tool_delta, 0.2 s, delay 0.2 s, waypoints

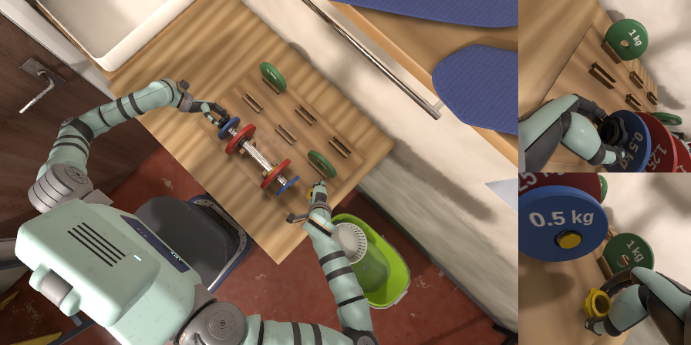R 165 1029 72, -1 100 1, 31 0 95, 42, tips 13 15 105, 18 69 106, 4 69 105. L -130 983 309, 70 0 -71, -47 -75 -47, 41, tips 13 -12 105, 18 -66 106, 3 -65 105. Base. Camera 1067, -1 99 14, 100 1 0

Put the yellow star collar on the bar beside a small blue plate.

R505497478499521509484t502527492i499482497m500491498 L500500500500500500485t501479496i499513498m500508499 B501500500
